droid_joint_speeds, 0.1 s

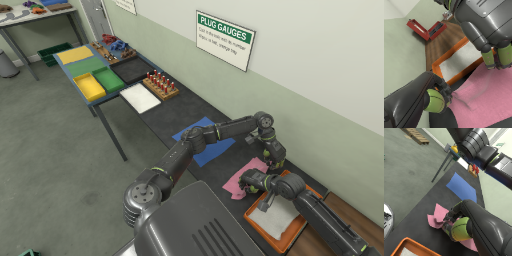R joints 83 18 -88 99 90 -54 -12, 400 93 62, 0 1 -100, 0 100 1, 0, tips 17 46 121, 21 59 125, 4 56 124, -12 54 121, -28 56 109. L joints 72 25 -60 62 96 -81 -59, 571 102 61, 0 0 -100, 0 100 0, 0, tips 16 -48 121, 20 -62 125, 4 -61 124, -13 -57 121, -27 -59 109. Torso joints 336. Base. Camera 44 0 794, 42 51 -75, 76 -64 -1

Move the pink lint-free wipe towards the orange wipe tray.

[-0.02, 0.14, 0.01, 0.09, 0.02, -0.01, -0.06, 1.00, 0.000, 0.000, 0.000, 0.000, 0.000, 0.000, 0.000, 0.000, 0.000, 0.000, 0.000, 0.000, 0.000, 0.000, 0.000, 0.00, -0.09, -0.01, -0.02, -0.04, 0.04, 0.06, 1.00, 0.000, 0.000, 0.000, 0.000, 0.000, 0.000, 0.000, 0.000, 0.000, 0.000, 0.000, 0.000, 0.000, 0.000, 0.000, 0.000, 0.000, 0.000, 0.00]
